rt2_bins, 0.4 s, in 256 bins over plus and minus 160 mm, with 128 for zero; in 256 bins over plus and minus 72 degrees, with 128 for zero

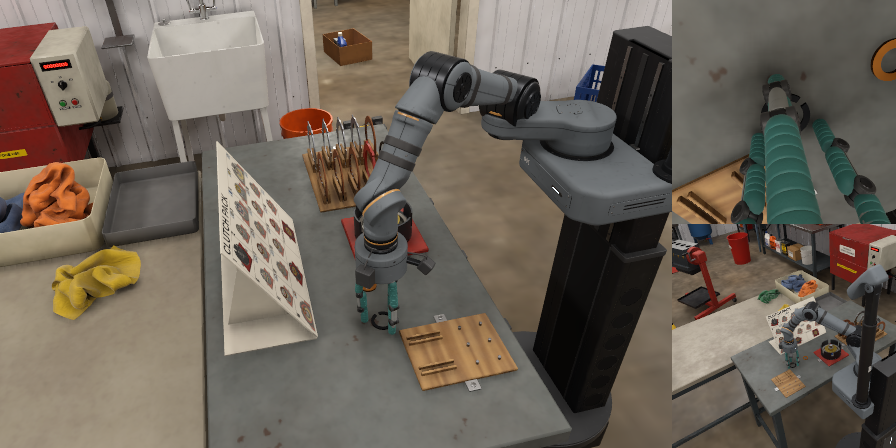R 560 180 896, -1 0 -100, 26 -97 0, 60. Base. Camera 771 960 1753, -13 -79 -60, -98 21 -6

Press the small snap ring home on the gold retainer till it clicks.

0 128 128 126 128 128 128 178 128 128 128
